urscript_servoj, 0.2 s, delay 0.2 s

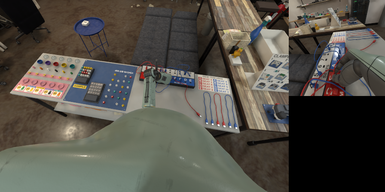R joints -10 17 82 -37 -75 125, 728 -16 85, 66 10 -75, -9 -97 -20, 0, tips 19 44 148, 22 67 150, 8 53 84, -13 48 74. Torso joints 645. Base. Camera 93 15 876, 45 11 -88, 23 -97 0
servoj([-0.1728, 0.3036, 1.4241, -0.6489, -1.3075, 2.1790])
rq_move(255)
set_thumb([0.019, 0.044, 0.148])
set_index([0.022, 0.067, 0.150])
set_middle([0.008, 0.053, 0.084])
set_ring([-0.013, 0.048, 0.074])
set_torso([0.645])
set_base([0.000, 0.000, 0.0000])

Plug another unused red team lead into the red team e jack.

servoj([-0.1729, 0.3038, 1.4321, -0.6483, -1.3141, 2.1737])
set_thumb([0.020, 0.053, 0.146])
set_index([0.023, 0.058, 0.147])
set_middle([0.008, 0.053, 0.078])
set_ring([-0.013, 0.049, 0.070])
set_base([0.000, 0.000, -0.0001])
